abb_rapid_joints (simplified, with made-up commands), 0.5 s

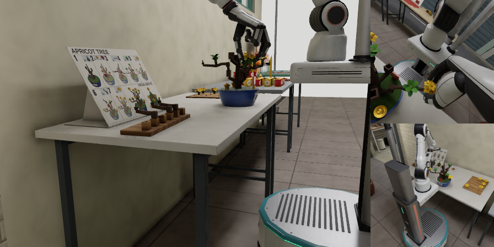R joints -27 12 117 -26 105 163, 346 147 966, 2 -7 -100, -99 -16 -1, 44, tips 22 32 177, 34 97 178, 9 98 178, -15 61 79, -32 59 72. Torso joints 526. Base. Camera 70 1471 945, 39 -90 -19, -92 -39 -2
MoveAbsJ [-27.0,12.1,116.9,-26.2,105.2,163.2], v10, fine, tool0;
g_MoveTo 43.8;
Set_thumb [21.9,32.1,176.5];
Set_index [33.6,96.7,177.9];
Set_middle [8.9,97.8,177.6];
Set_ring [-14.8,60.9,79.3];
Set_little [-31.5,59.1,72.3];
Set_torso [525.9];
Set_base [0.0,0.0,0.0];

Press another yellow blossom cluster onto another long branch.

MoveAbsJ [-26.9,14.1,117.6,-24.5,101.5,164.6], v40, fine, tool0;
g_MoveTo 28.8;
Set_thumb [25.2,61.2,169.5];
Set_index [31.5,82.1,174.2];
Set_middle [8.5,84.1,172.8];
Set_ring [-14.3,60.7,79.7];
Set_little [-30.3,59.0,73.0];
